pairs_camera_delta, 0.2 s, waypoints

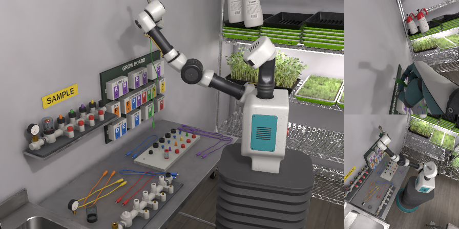R -127 -429 1769, -61 30 73, 67 -30 68, 0, tips 18 35 106, 19 56 108, 6 45 62, -10 43 56, -22 42 51. Base. Camera 975, 0 -92 -40

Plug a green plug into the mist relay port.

position x=+0 y=+0 z=+0 grip=-1 thumb thumb_x=+3 thumb_y=+23 thumb_z=-14 index index_x=+5 index_y=-22 index_z=-18 middle middle_x=+0 middle_y=-1 middle_z=+1 ring ring_x=+0 ring_y=+0 ring_z=+0 little little_x=+0 little_y=+0 little_z=+0 | base forward=+0 left=+0 turn_left=+0.0
